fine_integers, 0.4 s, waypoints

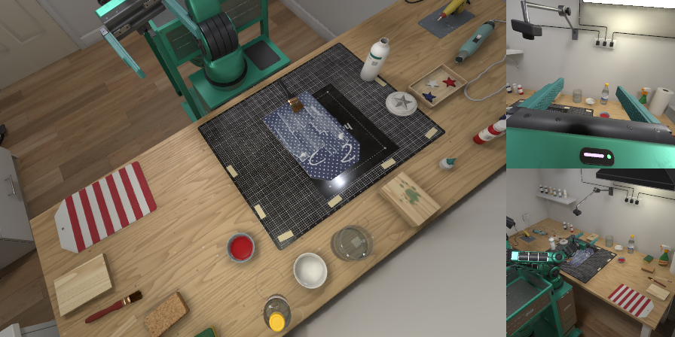R 537 -268 429, 99 10 -9, 9 -99 -6, 128. Camera 982 -319 775, -36 13 -92, 55 83 -9
53655,-26848,42875,-22433,-465,-20495,12800

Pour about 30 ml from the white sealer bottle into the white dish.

55843,-25049,42298,-23255,-1452,-20034,12800
